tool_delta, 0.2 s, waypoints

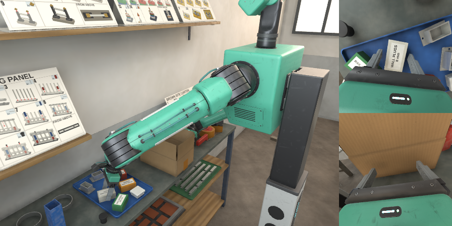R 70 754 1324, -59 22 -77, -79 0 61, 110. L -291 788 906, -29 95 -14, -43 0 90, 70. Base. Camera 1619, 0 39 92, 100 -1 0

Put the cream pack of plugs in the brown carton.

R500500500 L500500500500500501474 B500500500
